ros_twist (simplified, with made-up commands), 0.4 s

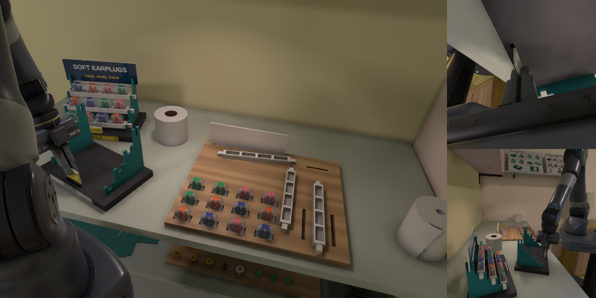R 303 254 808, -1 -35 -94, 100 -3 0, 4. Base. Camera -40 -365 1320, 72 39 -58, 50 -86 5

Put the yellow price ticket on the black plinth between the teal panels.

twist: {linear: {x: -0.005, y: 0.002, z: -0.011}, angular: {x: 0.00, y: 0.00, z: 0.00}}
gripper: {position: 0.006}
cmd_vel: {linear: {x: 0.000, y: 0.000}, angular: {z: 0.000}}
